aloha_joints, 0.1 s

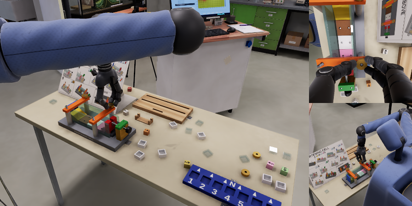R joints 95 49 -103 124 -81 -5 173, 619 -243 136, 3 -2 -100, 99 -14 4, 19, tips 0 -21 176, 15 20 177, -15 21 178. Torso joints 787. Base. Camera -103 -865 727, 75 40 -53, 48 -88 2
[1.654, 0.848, -1.789, 2.169, -1.420, -0.084, 3.027, 0.12, 0.000, -0.021, 0.176, 0.015, 0.020, 0.177, -0.015, 0.021, 0.178, 0.787, 0.000, 0.000, 0.000]

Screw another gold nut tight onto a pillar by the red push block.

[1.661, 0.848, -1.797, 2.170, -1.414, -0.080, 3.014, 0.03, 0.000, -0.018, 0.176, 0.015, 0.018, 0.177, -0.015, 0.018, 0.178, 0.787, 0.000, 0.000, 0.000]
